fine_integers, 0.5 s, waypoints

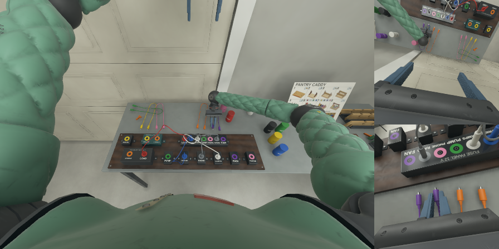R 684 -192 38, -64 0 -77, 0 100 0, 13. L 841 -70 634, 0 0 -100, 0 100 0, 110. Base. Head 0 54. Camera 142 -3 816, 58 0 -82, 0 -100 0
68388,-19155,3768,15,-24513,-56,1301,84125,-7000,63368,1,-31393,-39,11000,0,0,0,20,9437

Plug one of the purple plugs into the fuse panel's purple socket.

65528,-20245,14481,4289,-29613,275,21,84049,-7001,63428,-1,-31401,-42,11000,4,-4,0,6,9422
